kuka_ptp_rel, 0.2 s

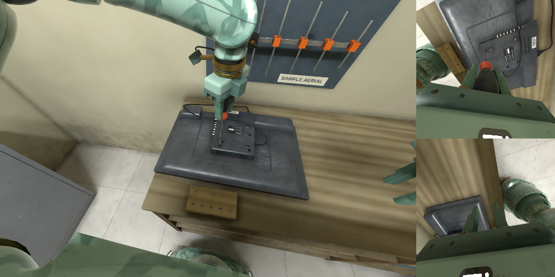R joints 96 81 -68 136 -124 126 101, 355 -329 967, -1 1 -100, -100 0 1, 30. L joints 134 10 -121 90 146 -80 146, 511 35 961, 0 -1 -100, 86 -52 0, 35. Torso joints 236. Base. Head 11 53. Camera 184 15 1261, 59 12 -80, 20 -98 0

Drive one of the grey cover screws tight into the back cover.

R: PTP_REL {A1 -0.02, A2 -0.11, A3 -0.03, A4 -0.03, A5 -0.06, A6 0.02, A7 0.06}
L: PTP_REL {A1 0.84, A2 -0.70, A3 -1.58, A4 -0.11, A5 0.99, A6 1.43, A7 6.13}
L: GRIP(0.0)
